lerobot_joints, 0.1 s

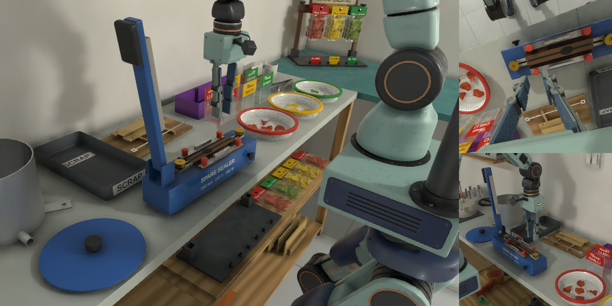R joints -3 17 -3 120 1 43 2, 430 3 943, 0 0 -100, 5 100 0, 28. Torso joints 345. Base. Camera -65 735 1307, 47 -74 -49, -82 -57 7
{"j1.pos": -3.0, "j2.pos": 16.6, "j3.pos": -2.9, "j4.pos": 120.2, "j5.pos": 1.2, "j6.pos": 43.4, "j7.pos": 2.2, "grip.pos": 20, "t1.pos": 344.9, "forward.pos": 0.0, "left.pos": 0.0, "turn_left.pos": 0.0}

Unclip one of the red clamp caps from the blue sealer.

{"j1.pos": -3.0, "j2.pos": 16.9, "j3.pos": -3.0, "j4.pos": 120.3, "j5.pos": 1.3, "j6.pos": 42.5, "j7.pos": 2.3, "grip.pos": 21, "t1.pos": 344.9, "forward.pos": -0.1, "left.pos": -0.1, "turn_left.pos": 0.0}
